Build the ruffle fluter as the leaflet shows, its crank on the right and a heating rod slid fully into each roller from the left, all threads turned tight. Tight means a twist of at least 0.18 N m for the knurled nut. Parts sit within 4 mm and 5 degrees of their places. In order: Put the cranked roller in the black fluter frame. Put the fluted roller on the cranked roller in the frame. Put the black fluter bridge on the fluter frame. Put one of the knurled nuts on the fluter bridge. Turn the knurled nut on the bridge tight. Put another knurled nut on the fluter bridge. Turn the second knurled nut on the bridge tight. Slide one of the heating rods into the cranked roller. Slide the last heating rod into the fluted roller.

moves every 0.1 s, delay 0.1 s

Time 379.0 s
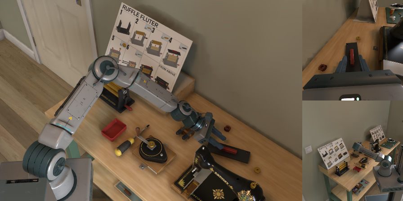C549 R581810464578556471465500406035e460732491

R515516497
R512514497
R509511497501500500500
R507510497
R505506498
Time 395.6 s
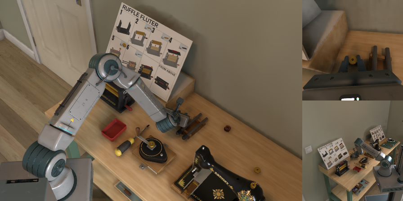C549 R542823515536561570589500454024e463721485

R499476499
R497467494
R494460489
R490455484
R487453483
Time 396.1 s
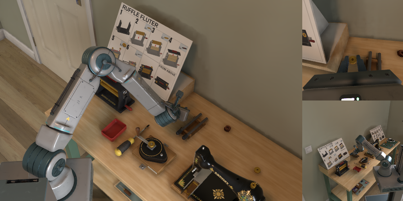C549 R540808511536561570589500454024e459710480

R481453487500501500500
R475455493
R466463503500502500500
R460471511500503501500
R453481517500503501500
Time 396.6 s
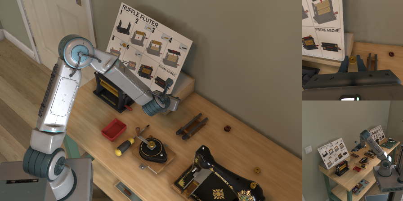C549 R527786508538561569588500452024e445689469

R449489519500503500500
R447495521500504500500e456486492
R446497522499504500500
R445498522499504500500
R445498521500504500500
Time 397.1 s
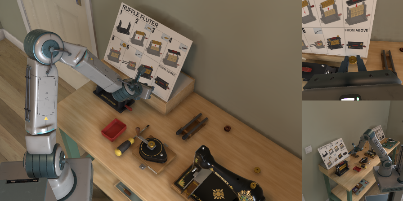C549 R501781518542562566584500446024e423679462

R446499521500504500500
R446499521500504500500
R445499522500504500500
R445499522500504500500
R445500522500504499500
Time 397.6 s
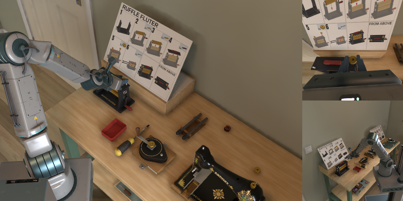C549 R472781529547562563580500440024e399679459

R445500521501504499500
R445501521501504500500
R447502520500504500500
R455503518500503500500
R463504514500502500500
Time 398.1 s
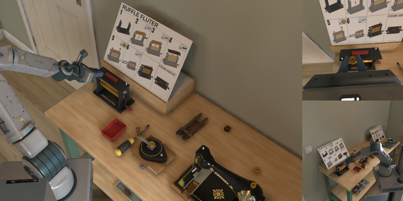C549 R445781540552562560576500434024e370688455

R476503509500502500500
R487502505
R495501503
R498501501
hold
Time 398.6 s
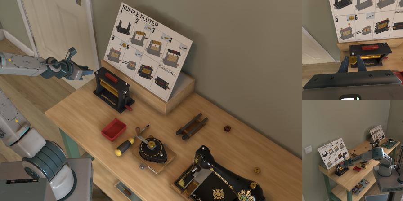C549 R436782544553562558574500433024e360695453

hold
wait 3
R504501503
R508503508
R514506515
R517508519501500500500
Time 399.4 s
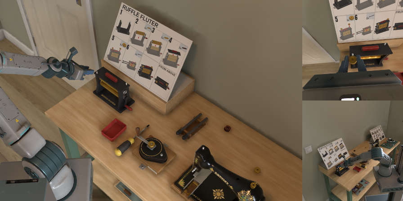C549 R437783545553562558574500433024e361695455

R516509516
R510510510
R504510505
R501509502
R500508500
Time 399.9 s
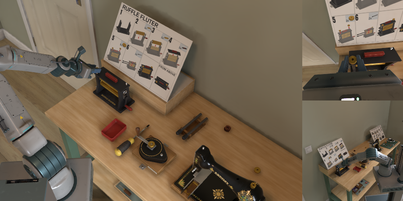C549 R443788552553561559574501433024e365699464

R500506499
R501505500
R501503500
hold
hold
